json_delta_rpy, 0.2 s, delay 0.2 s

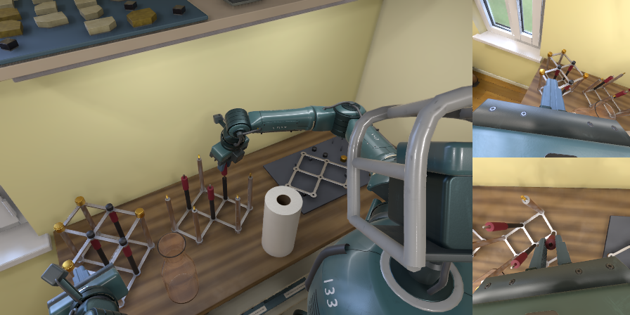R 545 -298 175, 29 -7 -95, -24 -97 0, 18. L 537 205 317, 82 -30 -49, -34 -94 1, 0. Base. Camera 123 308 906, 38 -62 -69, -85 -52 -1

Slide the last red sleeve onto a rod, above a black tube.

{"right": {"position": {"x": 0.0, "y": -0.1, "z": -3.0}, "grip": 0.09}}
